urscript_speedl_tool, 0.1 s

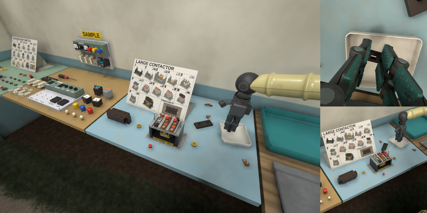R 345 499 504, 0 100 0, 42 0 91, 19. Base. Camera 579, 0 60 80, 100 0 0

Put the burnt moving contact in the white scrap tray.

speedl(in_tool([-0.070, 0.027, 0.071, 0.03, -0.02, -0.02]), a=5)
rq_move(229)
set_base([0.000, 0.000, 0.00])
